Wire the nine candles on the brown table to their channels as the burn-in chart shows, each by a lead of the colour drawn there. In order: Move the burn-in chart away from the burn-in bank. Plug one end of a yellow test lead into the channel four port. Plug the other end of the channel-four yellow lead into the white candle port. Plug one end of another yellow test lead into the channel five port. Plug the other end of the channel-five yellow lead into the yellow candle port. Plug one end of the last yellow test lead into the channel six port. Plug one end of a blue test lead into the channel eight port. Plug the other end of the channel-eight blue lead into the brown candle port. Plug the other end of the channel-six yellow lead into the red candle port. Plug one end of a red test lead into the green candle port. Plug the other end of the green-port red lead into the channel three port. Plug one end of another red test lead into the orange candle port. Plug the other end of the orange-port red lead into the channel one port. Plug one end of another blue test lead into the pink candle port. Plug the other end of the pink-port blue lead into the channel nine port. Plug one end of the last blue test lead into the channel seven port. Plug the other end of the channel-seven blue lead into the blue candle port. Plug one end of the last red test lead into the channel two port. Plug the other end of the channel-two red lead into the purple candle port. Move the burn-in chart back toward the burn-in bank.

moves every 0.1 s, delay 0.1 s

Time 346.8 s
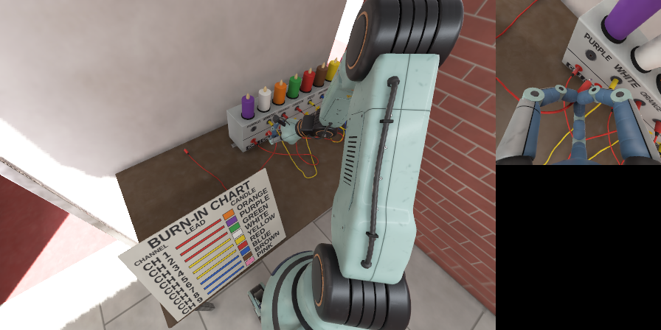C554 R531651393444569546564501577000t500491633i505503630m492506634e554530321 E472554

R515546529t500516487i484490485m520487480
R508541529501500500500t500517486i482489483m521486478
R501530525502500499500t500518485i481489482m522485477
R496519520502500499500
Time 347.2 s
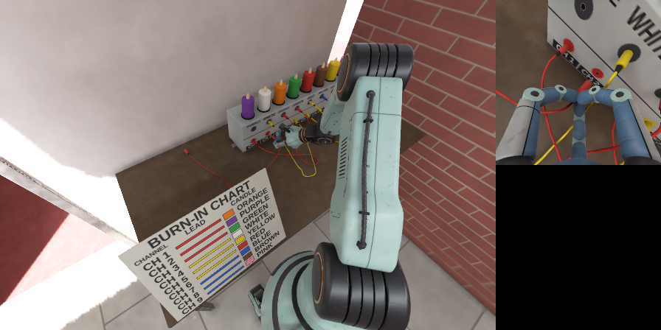C554 R537671406441567545562503578000t500491633i505503630m492506634e562550336 E472554

R494510513502500499500
R496504506t500515488i485491487m518488482
Rt500514490i487492489m517488484
R500499500500500500500
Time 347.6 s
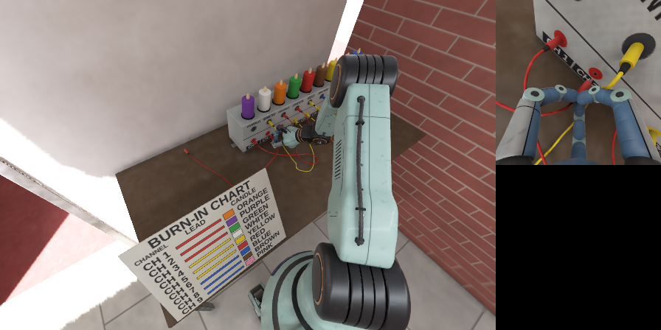C554 R536674410441566546562500578000t500491634i505503631m492506634e561557340 E472554

hold
hold
R498500503499499499500
R496499507497497498500
R495499508497497498500
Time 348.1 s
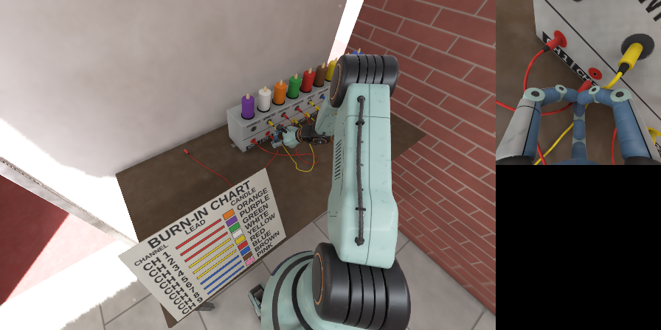C554 R536674411441567545561500579000t500491634i505503631m492506634e561557340 E472554

R496500507
R497500505
R497500505
R496500505t500515488i485491487m518488482
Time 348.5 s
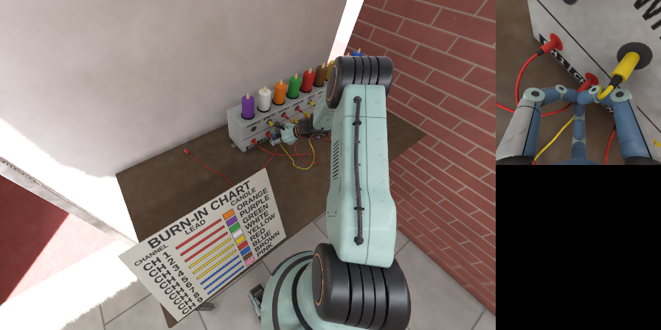C554 R534674413441569542559502581000t500491634i505503631m492506634e559558341 E472554

R495500507t500516487i483490485m520486480
R494500509t500518485i482489482m522486477
R493501509t500519484i481489481m523485476
R493501508
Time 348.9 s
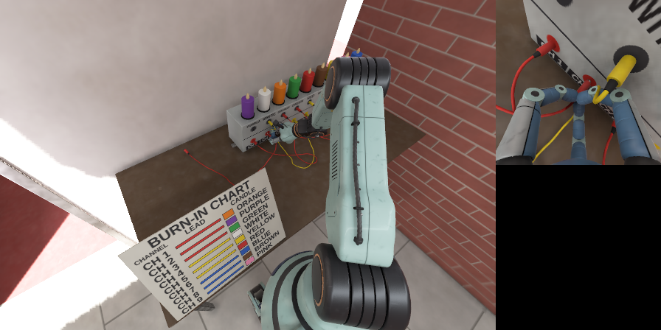C554 R533674415441569542559502581000t500491634i504503631m492506634e559559341 E472554

hold
R497500505
R499500502
R500500500
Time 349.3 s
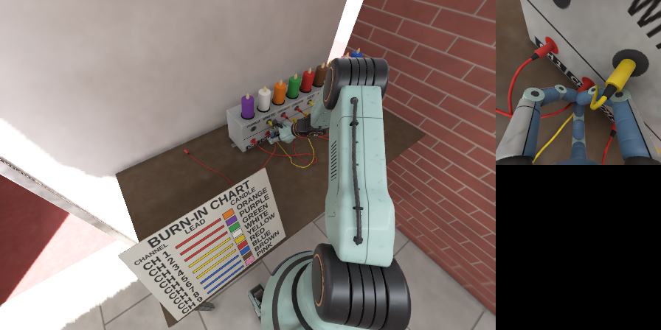C554 R532674416441569542559502581000t500491634i504503630m492506634e558559342 E472554

R501501499
R501501498
Rt500517486i483490484m521486479
R501500499t500515488i485491487m519487482
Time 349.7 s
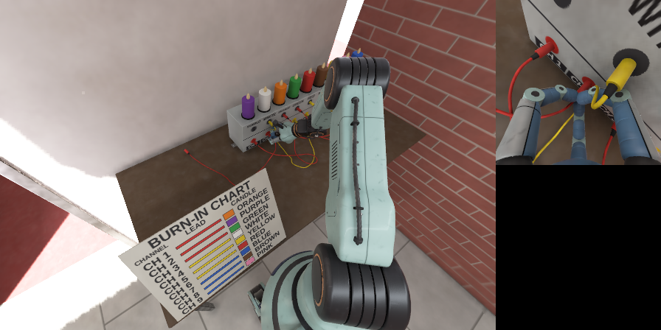C554 R533674415441569542559501580000t500492634i504503631m492506634e559559341 E472554

Rt500516486i484490484m521486479
Rt500518485i482489482m523485477
Rt500515487i485491485m519487480
R500500500t500504494i496497494m508494490
R501500499t500492499i509505500m495501496
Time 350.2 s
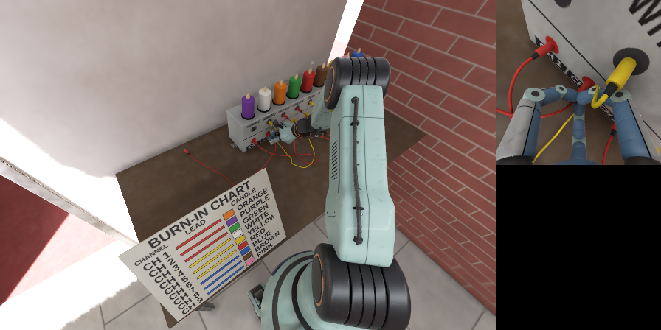C554 R533674415441569542559501580000t500491634i504503631m492506635e559559341 E472554

R503499496t500489499i513507502m491504498
R509494491t500488500i513507503m490505500
R515487487t500495500i507504502m493503502
R518482484m497501501
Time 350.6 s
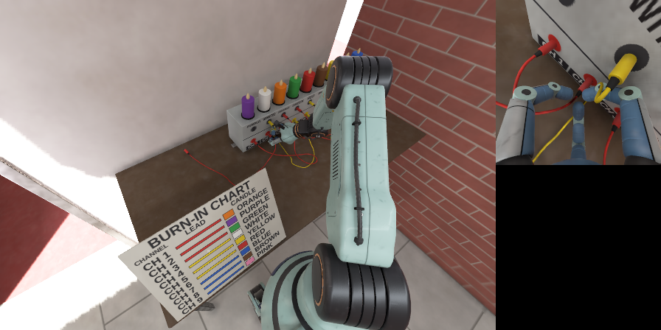C554 R534673413441569542559501580020t500481633i515509632m485509632e560557340 E472554

R518482484
R519482484
R518482484
R514487488
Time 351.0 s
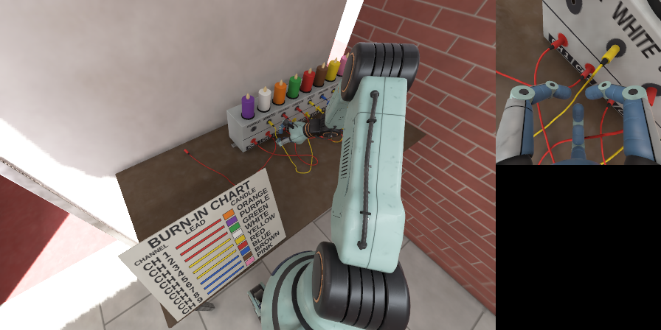C554 R542665406441569542560501580024t500480633i517510632m482510632e564549335 E472554

R506495495
hold
hold
R499498499
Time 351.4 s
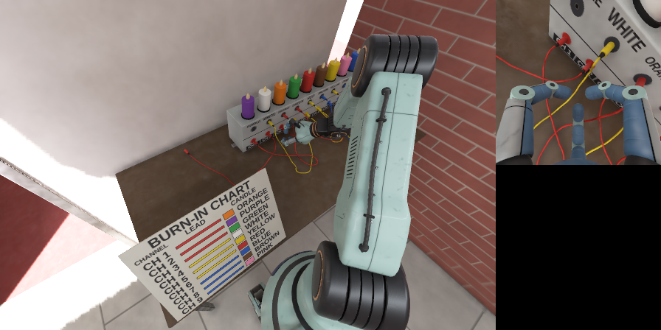C554 R546662403441569542559501580024t500480633i517510632m482510632e566546333 E472554

R498490495500500499500
R495480490
R488471483500499499500
R479466479501498497500
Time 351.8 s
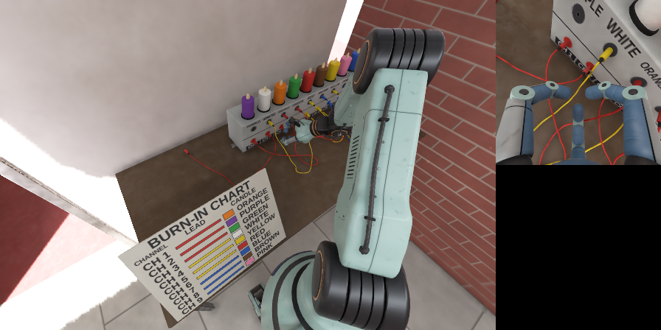C554 R545659402442569542559501580024t500480633i517510632m482510632e564541330 E472554

R466465480503497494500
R455467484504496492500
R448473492504495490500
R444479499504495489500
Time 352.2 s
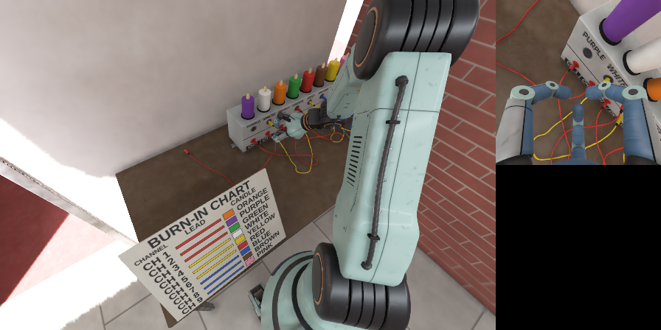C554 R531643393446572543556493582024t500480633i517510632m482510633e554527317 E472554

R442486505504495490500
R442491510504496491500
R442495515504496492500
R443498519504496492500
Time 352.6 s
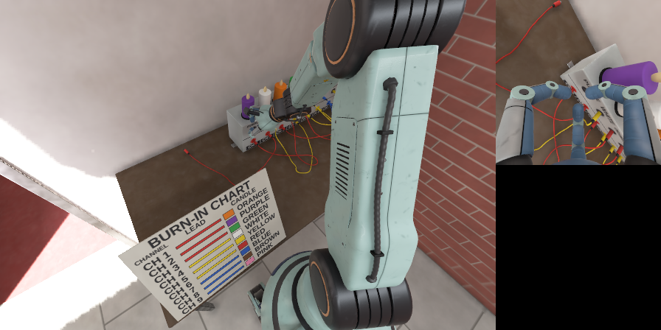C554 R507637395455578544548479585024t500480633i517510632m482510633e540522311 E472554

R444502523503497494500
R446505524503498496500
R453507524502499497500
R461507523
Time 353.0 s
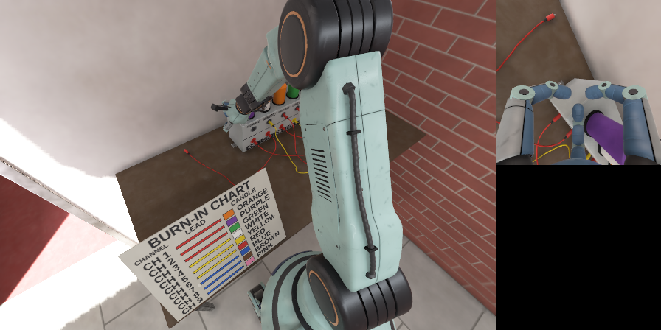C554 R483638404460580546541471586024t500480633i517510632m482510633e528528315 E472554

R471507518
R481505513
R490502507
hold
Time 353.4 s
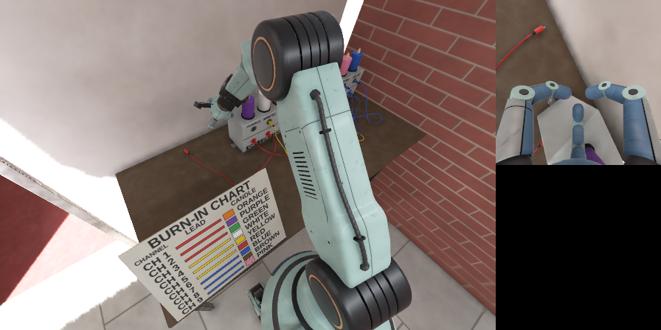C554 R470641411462580546541470586024t500480633i517510632m482510633e520536320 E472554

R500500501
hold
hold
B498503500
